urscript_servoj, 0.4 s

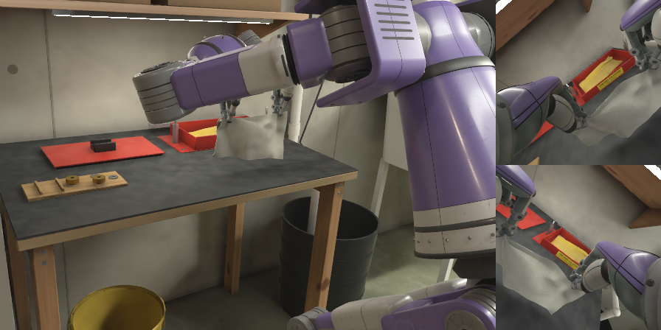R joints 104 38 -80 118 35 -82 74, 542 -57 149, 14 2 -99, 98 10 14, 0, tips 15 41 125, 25 49 125, 3 48 126, -10 44 55. L joints 92 45 -65 121 34 -82 62, 541 111 149, 14 -1 -99, -99 10 -14, 0, tips 15 -34 125, 22 -46 124, 7 -46 125, -10 -43 56. Torso joints 359. Base. Camera -446 723 433, 77 -54 -34, -55 -83 7
servoj([1.8234, 0.6628, -1.4030, 2.0645, 0.6118, -1.4263, 1.2867]) # right
rq_move(255) # right
set_thumb([0.015, 0.041, 0.125]) # right
set_index([0.025, 0.049, 0.125]) # right
set_middle([0.003, 0.048, 0.126]) # right
set_ring([-0.010, 0.044, 0.055]) # right
servoj([1.6058, 0.7891, -1.1426, 2.1178, 0.5956, -1.4239, 1.0905]) # left
rq_move(255) # left
set_thumb([0.015, -0.034, 0.125]) # left
set_index([0.022, -0.046, 0.124]) # left
set_middle([0.007, -0.046, 0.125]) # left
set_ring([-0.010, -0.043, 0.056]) # left
set_torso([0.359])
set_base([0.000, 0.000, 0.0000])

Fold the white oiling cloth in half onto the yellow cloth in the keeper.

servoj([1.8248, 0.6635, -1.4023, 2.0738, 0.6115, -1.4338, 1.2909]) # right
set_thumb([0.017, 0.064, 0.115]) # right
set_index([0.021, 0.038, 0.121]) # right
set_middle([0.004, 0.037, 0.119]) # right
servoj([1.6056, 0.7939, -1.1409, 2.1281, 0.5965, -1.4278, 1.0940]) # left
set_thumb([0.017, -0.058, 0.116]) # left
set_index([0.020, -0.037, 0.120]) # left
set_middle([0.005, -0.037, 0.119]) # left
set_ring([-0.010, -0.042, 0.056]) # left
set_base([0.086, 0.001, 0.0032])
